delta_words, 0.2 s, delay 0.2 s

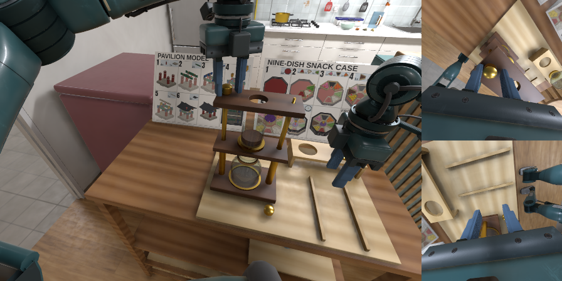R 275 319 273, 0 100 0, -23 0 -97, 43. L 39 176 390, 1 100 1, 95 -1 31, 36. Base. Camera 492, 0 64 77, 100 0 0

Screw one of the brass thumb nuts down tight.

R right 0 L left 1 ccw 56 B500500500
